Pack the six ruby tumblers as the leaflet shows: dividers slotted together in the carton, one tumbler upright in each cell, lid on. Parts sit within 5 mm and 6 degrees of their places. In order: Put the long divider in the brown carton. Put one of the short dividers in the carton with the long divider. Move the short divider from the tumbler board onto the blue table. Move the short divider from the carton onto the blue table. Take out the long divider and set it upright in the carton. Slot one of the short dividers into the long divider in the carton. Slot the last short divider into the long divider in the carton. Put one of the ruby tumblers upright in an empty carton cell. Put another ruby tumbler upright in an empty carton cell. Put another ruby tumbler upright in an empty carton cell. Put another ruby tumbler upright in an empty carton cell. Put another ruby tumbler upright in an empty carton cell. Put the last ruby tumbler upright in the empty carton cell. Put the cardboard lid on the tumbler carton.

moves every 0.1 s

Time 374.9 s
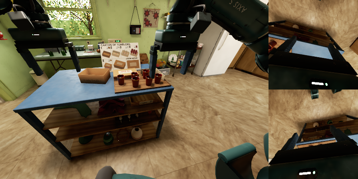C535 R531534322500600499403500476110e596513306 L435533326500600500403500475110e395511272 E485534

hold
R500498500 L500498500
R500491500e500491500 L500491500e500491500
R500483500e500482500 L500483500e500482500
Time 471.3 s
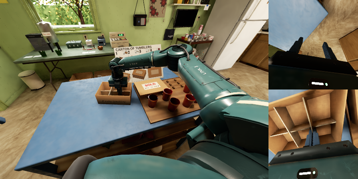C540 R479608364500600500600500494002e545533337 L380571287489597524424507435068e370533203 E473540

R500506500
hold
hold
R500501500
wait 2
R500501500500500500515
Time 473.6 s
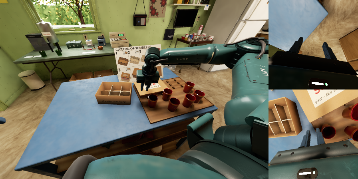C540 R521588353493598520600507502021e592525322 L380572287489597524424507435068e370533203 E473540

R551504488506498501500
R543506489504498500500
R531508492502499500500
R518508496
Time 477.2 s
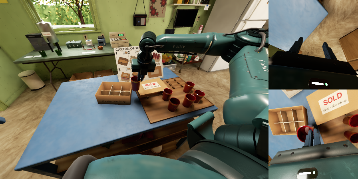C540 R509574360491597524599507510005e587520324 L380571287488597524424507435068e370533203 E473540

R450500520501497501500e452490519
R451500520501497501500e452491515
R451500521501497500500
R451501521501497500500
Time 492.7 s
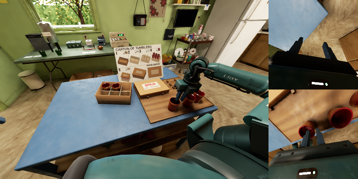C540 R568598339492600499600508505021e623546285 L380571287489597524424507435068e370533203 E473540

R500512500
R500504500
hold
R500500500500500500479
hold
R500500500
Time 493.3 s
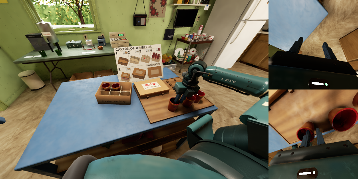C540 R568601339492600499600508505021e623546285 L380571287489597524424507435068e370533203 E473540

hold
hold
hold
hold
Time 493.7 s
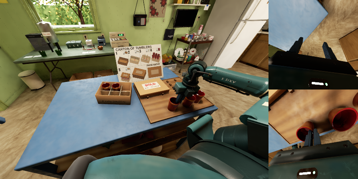C540 R568601339492600499600508505006e623546285 L380571287489597524424507435068e370533203 E473540

hold
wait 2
R500487500e500505499
R500472500
R500462500
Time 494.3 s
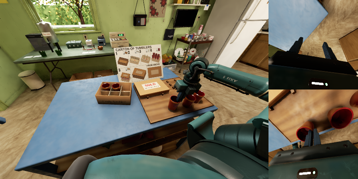C540 R568598339492600499600508505006e622547285 L380572287489597524424507435068e369533203 E473540

R499458500
R493458501500501500500
R484462503
R469475506500501500500
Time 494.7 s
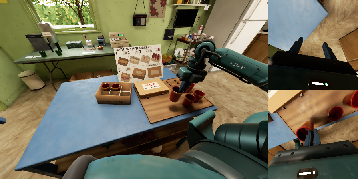C540 R565579340492600499600508504006e621544290 L380572287489597524424507435068e369533203 E473540

R454489509500501500500
R447497510500501500500
R447499510500502500500
R447500510
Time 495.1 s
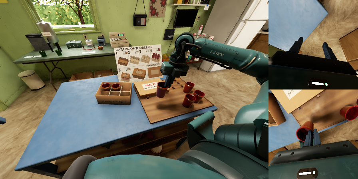C540 R544575344493600499600507502006e610533307 L380572287488597523424507435068e370533203 E473540

R446500510500501501500e465477533
R446500510500502501500e461479531
R447500511501502501500e458481528
R447500511501502501500
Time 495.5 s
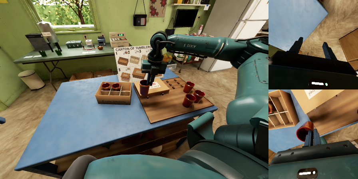C540 R523575349493600499600507500006e593523321 L380571287488597524424507435068e370533203 E473540

R446500511
R446500510500501501500
R447500510500502501500
R447500511
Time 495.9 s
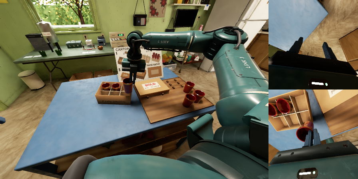C540 R497575354493600499600507497006e572519331 L380571287488597524424507435068e370533203 E473540

R447500511501502500500
R447500511
R447500511501501501500
R449504510500501501500
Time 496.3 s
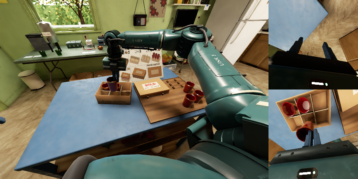C540 R477575358493600500600507495006e548519334 L380571287488597523424507435068e370533203 E473540

R453507510500502501500
R465509508
R478510506
R490506504
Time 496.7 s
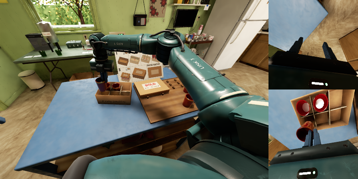C540 R460578362493600499600507493006e531522333 L380571287489597523424507435068e370533203 E473540

R496502502
hold
hold
hold
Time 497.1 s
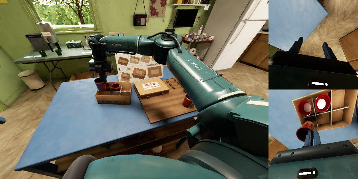C540 R458580363492600500599508493006e530523333 L380571287489597524424507435068e370533203 E473540

R500512499501500500500
R500524498501499500500e501506502
R500532498501499500500
R500534500
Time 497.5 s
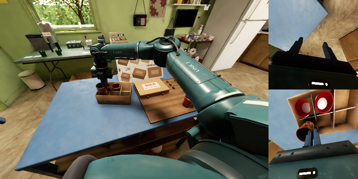C540 R457591362493600501600507494006e530526333 L380572287489597524424507435068e370533203 E473540

R500534500
R500530500
R500521500
R500513500
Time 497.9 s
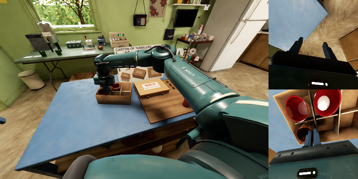C540 R458602362493600501600507494006e530532334 L380572287489597523424507435068e370533203 E473540

R500506500
hold
hold
R500501500500500500515
R500501500500500500508
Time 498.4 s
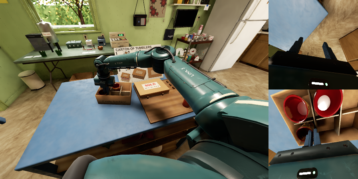C540 R458603362492600501600508494008e529533334 L380572287489597524424507435068e370533203 E473540

hold
hold
R500492500
R500480500
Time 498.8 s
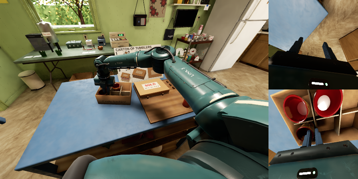C540 R458603362493600501600508494014e530533334 L380572287489597524424507435068e370533203 E473540

R505470500
R514466498500499499500
R528473497500498499500
R542487495500496498500
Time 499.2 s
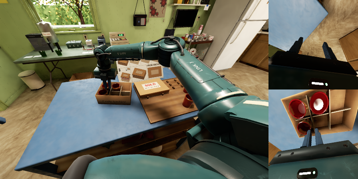C540 R464589361493600501600507496014e537525335 L380572287489597524424507435068e370533203 E473540

R552497495500495498500
R554500495500495498500
R554500494500496498508
R554501494500496497500e549496493
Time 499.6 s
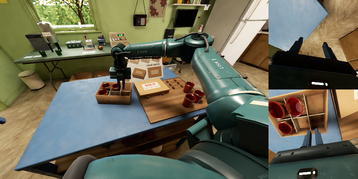C540 R486588358495600502600505503017e559523335 L380572287489597524424507435068e370533203 E473540

R555501494500495497500
R555500494500495498500
R555500494500495498500
R554500494500495497500
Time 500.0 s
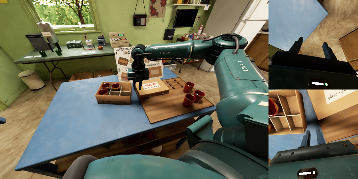C540 R507588355498600502600502509022e581524329 L380572287489597524424507435068e370533203 E473540

R554501494500495497500
R554501494500496497500
R554500494500496497500
R554500494500495497500
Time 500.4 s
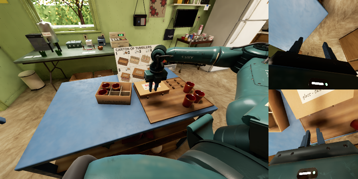C540 R534588352501600502599498517022e600529318 L380572287489597524424507435068e370533203 E473540

R554500494499495498500
R554500494499496498500
R554500494500496497500
R554500494500495497500
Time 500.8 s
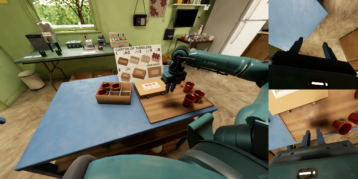C540 R557588348504600502597496524022e614537302 L380572287489597524424507435068e370533203 E473540

R553501494500496497500
R551504494500497498500e516521466
R543507495500497498500e511521472
R530508497e507515480
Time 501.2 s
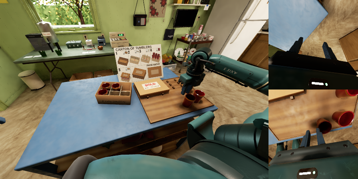C540 R577589346506600502596494529022e622546287 L380571287489597524424507435068e370533203 E473540

R517507499
R508504500
hold
hold
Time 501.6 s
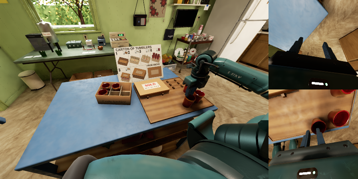C540 R583592345507600503595493530022e623548284 L380572287489597524424507435068e370533203 E473540

hold
hold
R499510499499499500500
R499520498
R499523499
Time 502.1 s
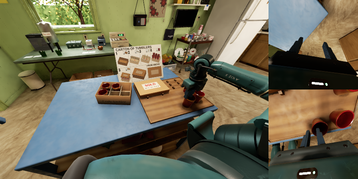C540 R583596345507600502595493531022e623548284 L380572287489597524424507435068e370533203 E473540

R500520500500500501500
R500512500
hold
hold
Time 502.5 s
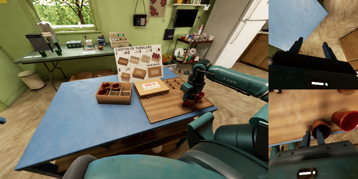C540 R583602345506600501595494531022e623548283 L380572287489597524424507435068e370533203 E473540

R500500500500500500479
hold
hold
hold
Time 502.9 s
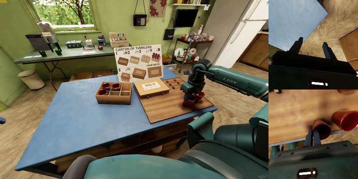C540 R583602345506600501595494531006e623548283 L380572287489597524424507435068e370533203 E473540

hold
hold
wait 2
R499486500
R499471500
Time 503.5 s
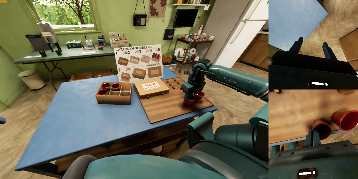C540 R583601344506600501595494531005e623548283 L380572287489597524424507435068e370533203 E473540

R500461500
R499457500
R493457502500498500500
R484462504500494500500
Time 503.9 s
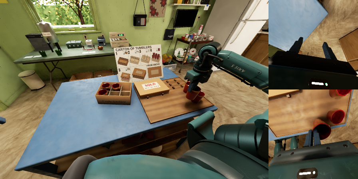C540 R581582345506600502595494532005e622546287 L380572287489597524424507435068e369533203 E473540

R469475508500488500500
R456489512500483500500
R451497514500481500500
R450499514500481500500
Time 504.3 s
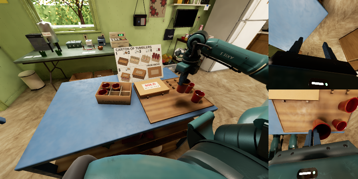C540 R567575349505600503587494549005e616537300 L380572287488597523424507435068e370533203 E473540

R450500514500481500500e474478533
R450501514500481501500e471477531
R450500514500481501500e467478530
R450499514501481500500
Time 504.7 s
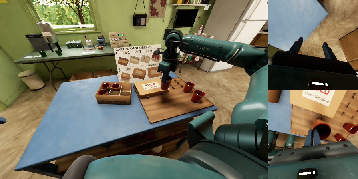C540 R546575356504600503569495572005e603527314 L380572287488597523424507435068e370533203 E473540

R450499514501481500500
R450500514501481501500
R451500514500481501500
R451500514501481500500
